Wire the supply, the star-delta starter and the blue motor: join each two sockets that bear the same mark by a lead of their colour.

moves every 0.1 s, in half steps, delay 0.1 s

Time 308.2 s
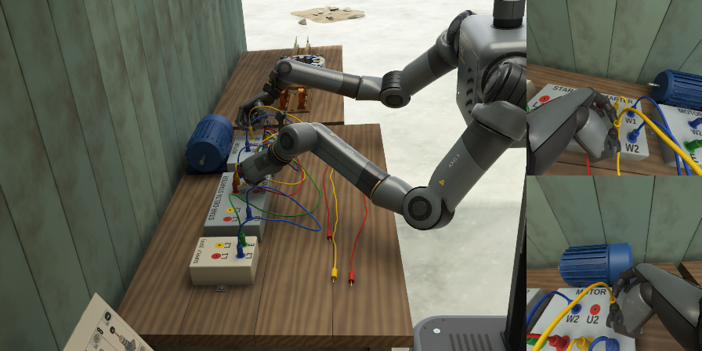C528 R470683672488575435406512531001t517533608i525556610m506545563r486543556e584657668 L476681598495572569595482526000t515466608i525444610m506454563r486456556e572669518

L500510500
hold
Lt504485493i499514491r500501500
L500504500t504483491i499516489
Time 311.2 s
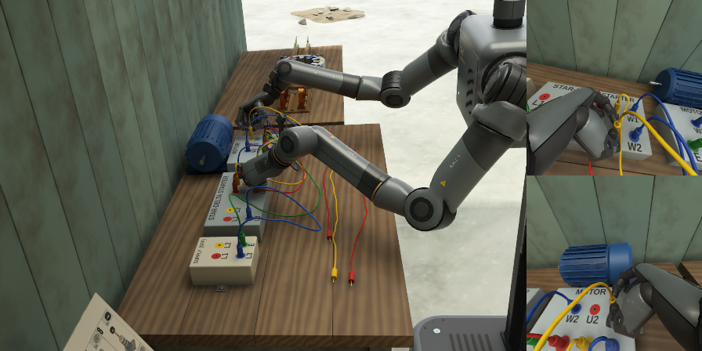C528 R470683672488575435406512531001t517533608i525556609m506545563r486543556e584657668 L476683597495572569595482526000t515466609i525445611m506454563r486457556e573670518

R500518498t503514493i499486490m500500501 L498512500t505483491i499516489
R500522500t503516492i499484489 L498516500t505480489i498518487
R500528500t504519490i499482486 L500518500t506478487i499520485
R498528500t504521489i499480485 Lt506476486i498522483
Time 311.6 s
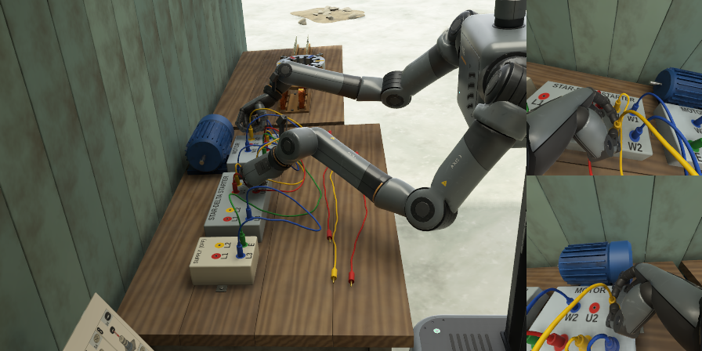C528 R471685672488575435406512531001t517533608i525556609m506545563r486543556e584657667 L476684597494572569595483526000t515466609i525445611m506454563r486457556e573670518

R500528500t504523487i498479483 Lt507474483i498524480
R501522498t505525485i499478483 Lt507473482i498525479
hold
hold
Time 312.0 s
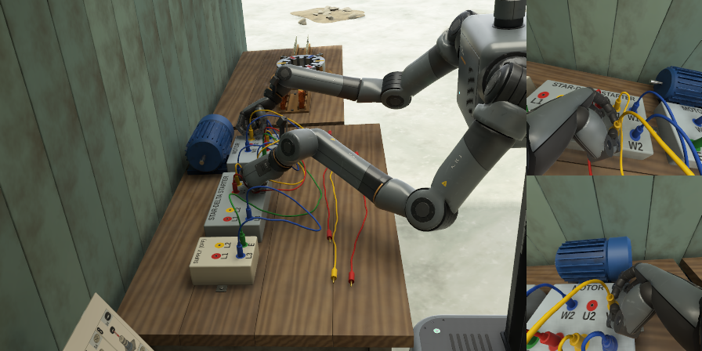C528 R470688672488575435406512532000t516533608i525556608m506545564r486543556e584658667 L476684597494572569595483526000t514466609i525445611m506454563r486457556e573670518

hold
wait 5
R500504498t505520488i499482488 L500504500t507473483
R500498500t502508496i500493496 L500500500t506478487i498519485m500501503r500500502
R502486500t500499500i500501500 L500492500496500501500t504491494i499507493m500502507r500502506
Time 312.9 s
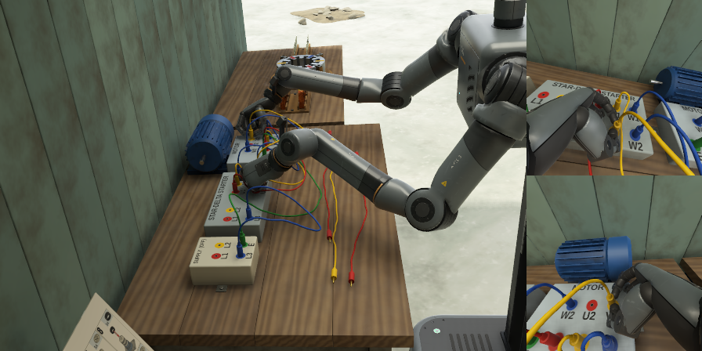C528 R470688672488575435406512532000t516533609i525555608m506545564r486543556e584657667 L476684597495572569595482526000t514466609i525445611m506454563r486457556e573670518

R501472498502500500500 L502482501494500501500t503501498i500496498m500500508r500502506
R501460496502500500500t500497500i500502500 L503474503493500504500t503503498i501494498m500500509r500501506
R503462495501500498500t500497500i500503500 L505472503491500504500t503503499i501493499m500500507r500500507e485488497
R503478497501500498500t500496500i500503500 L502486501m500500506r500500506
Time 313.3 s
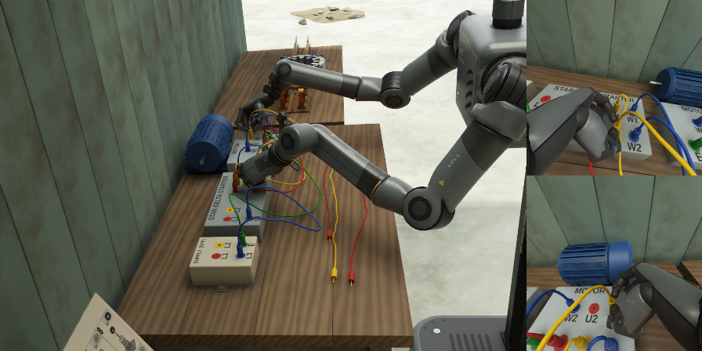C528 R470683672489576436406513532003t516532609i525557609m506545564r486543556e584657668 L477681597493575566595485527001t517467607i525442609m506456571r487459563e572669518

Rt501499500i501503500m500499504r500499503 Li500499500m500500502r500500503
Rt501501499m500500506r500498506 Lt500500501m500500499
Ri500502500m500500506r500498508 Lr500500499
R500498500m500500506r500499506
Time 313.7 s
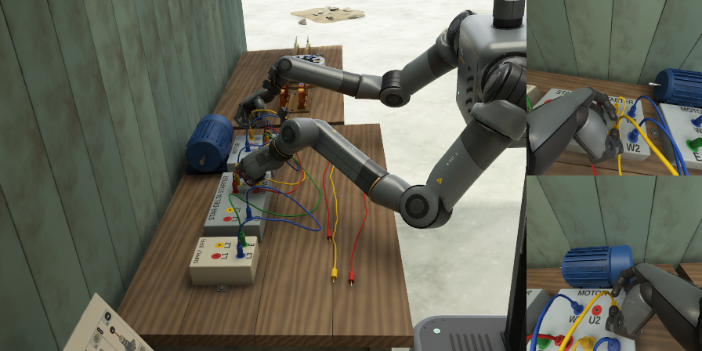C528 R471680672490576436406514532006t517530608i525560609m506544567r487541559e584656668 L477680598493577564595486527005t518469607i525438608m506456576r487459568e571668518

Rt501504500i500497500m500499506r500500505 Lt500496500i500503501
Rt500505500i499495500r500500503 Lt500495500i500504501
R500502500 Li500505500
Rt500503500i500495500 Lt499497500i499505500
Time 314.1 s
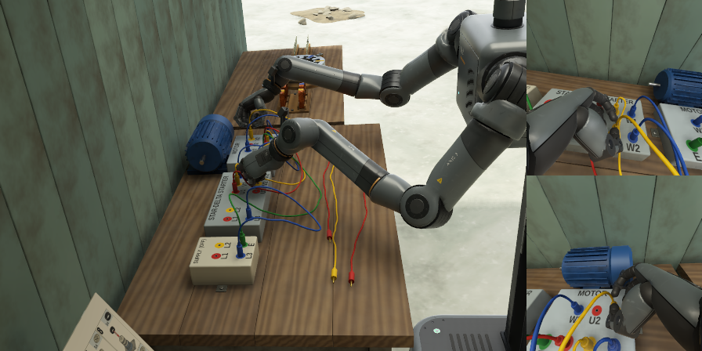C528 R471680672490576436406514532001t517533608i525559609m506543574r487540566e583656668 L477680597493577564595486527001t518466608i525441609m506456575r487459567e571668518

Rt500503500i499495500 Lt499497500i499505500
Rt500503500 Li500505500
Rt500504500i499495500 Lt501496497i500505497r500500499
Rt500500499i500499499 Lt501495497i500505497m500500498r500500498
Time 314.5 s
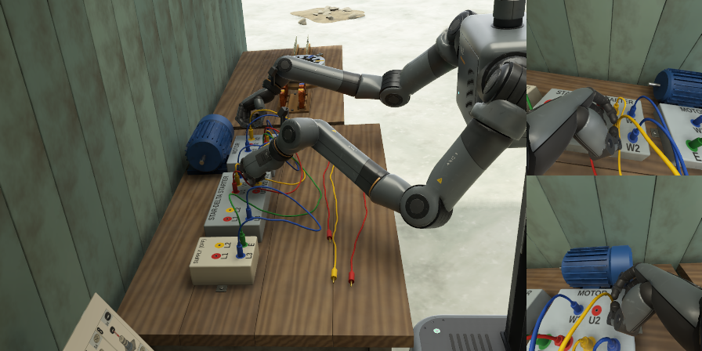C528 R471680672489576436406513532000t517537608i525553609m506543575r487540567e583656668 L477679597493577564595486527000t517464609i525445610m506456575r487459567e571668518

Rt502512493i499488492m500500498r500500498 Li500505497
Rt504523485i498479483m500500497r500500497 Lt501495498i500505498m500500498r500500498
Rt506529480i498474477 Li500505497m500500498
Rm500500497r500500497 Lt501494497i500506496
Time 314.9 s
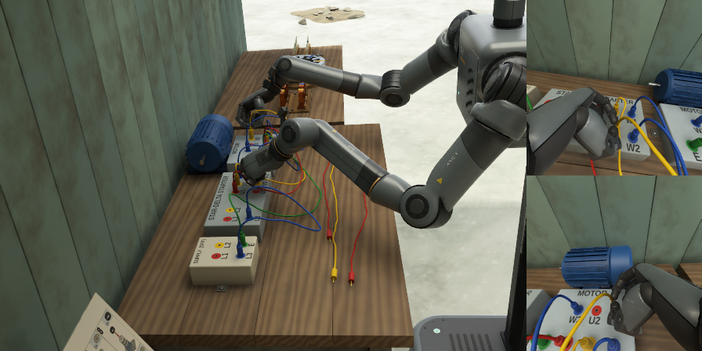C528 R471680672490576436406513532000t517537608i524553609m506543573r487540565e583656668 L477679597493577564595486527000t517464608i525446609m506456573r487459565e571668518

Ri498474476m500500497r500500497
R500504500t507529479i498473475m500500497 Lt501493497i499507496m500500499r500500499
Ri498474476m500500497r500500497 Lt501492496
Rm500500497 Lt501491496i499508495m500500499r500500499
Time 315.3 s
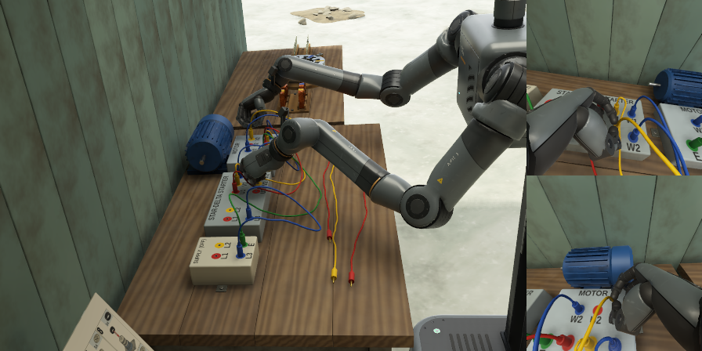C528 R471680671490576436406514532000t515539607i524552609m506543570r487540562e583656668 L477679597493577564595486527000t517464608i525447609m506456571r487459564e571668518

R497508505m500500497r500500497 L498506500
R497522503m500500497r500501497 L498520500t502490495i499509494m500500499r500500499
R499534502 L498536500
R499546504m500501498 L499544502
